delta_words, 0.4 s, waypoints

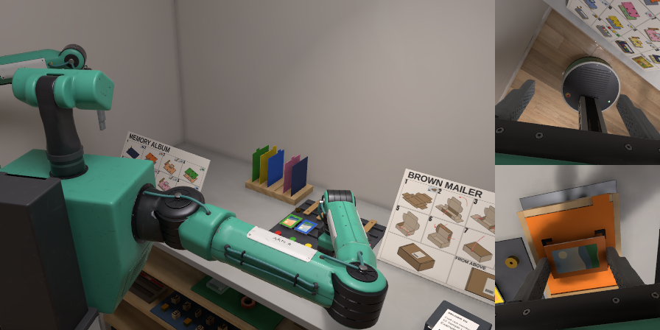R 236 813 991, 0 100 -1, -61 -1 -79, 75. L -514 499 1300, 0 100 0, 98 0 -22, 110. Base. Camera 893, 0 44 90, 100 0 0

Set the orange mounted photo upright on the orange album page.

R down 5 tipaway 0 close 8 L right 0 tipaway 0 B500500500
